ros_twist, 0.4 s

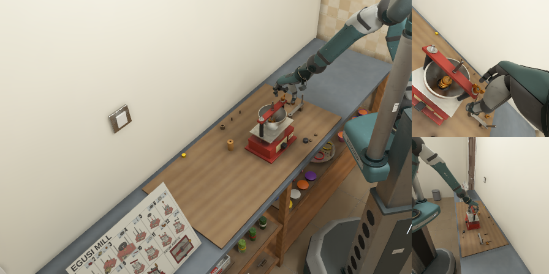R 391 347 246, 1 1 -100, 71 70 1, 41, tips 16 8 124, 15 85 125, 6 43 74. Base. Camera -890 777 1378, 70 -4 -71, -14 -99 -8

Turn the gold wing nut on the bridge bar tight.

twist: {linear: {x: -0.016, y: -0.011, z: 0.005}, angular: {x: -0.02, y: 0.01, z: 0.00}}
gripper: {position: 0.041}
thumb: {thumb_x: 0.000, thumb_y: 0.000, thumb_z: 0.000}
index: {index_x: 0.000, index_y: 0.000, index_z: 0.000}
middle: {middle_x: 0.000, middle_y: 0.000, middle_z: 0.000}
cmd_vel: {linear: {x: 0.000, y: 0.000}, angular: {z: 0.000}}
